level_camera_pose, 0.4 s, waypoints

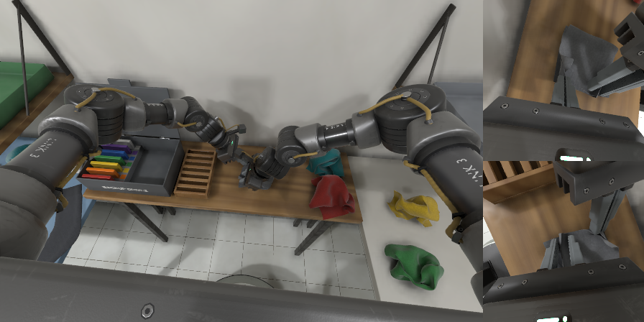R 10 657 394, -38 87 30, 28 -20 94, 20. L 9 653 466, 57 82 -6, -10 0 -99, 1. Base. Head 6 54. Camera 679, 0 81 58, 100 0 0
R502664349462587530528480594020 L502663366557582494490500401001 B500500500 E500500

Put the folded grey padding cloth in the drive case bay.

R502664349462587530528480594006 L502663366557582494490500401000
